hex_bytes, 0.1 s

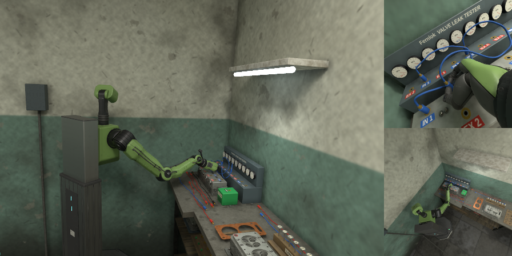R 207 611 1857, 28 52 81, 93 8 -37, 1, tips 17 36 105, 19 57 108, 7 45 62, -10 43 56. Base. Camera 1513, 1 16 99, 100 -5 0

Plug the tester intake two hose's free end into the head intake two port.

7F77E37FA800800800FFF80C8197F380B7FD7F4800800800800800800800800800
